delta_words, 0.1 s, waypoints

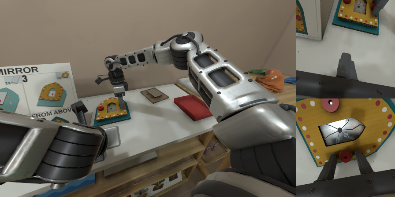R -144 302 439, 0 100 0, -32 0 95, 44. L -148 289 213, -21 75 63, 95 0 32, 0. Base. Head -37 32. Camera 343, 0 53 85, 100 0 0

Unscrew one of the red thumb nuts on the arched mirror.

R up 1 tipaway 0 close 44 L right 1 up 1 tipaway 0 B501500500 E504500
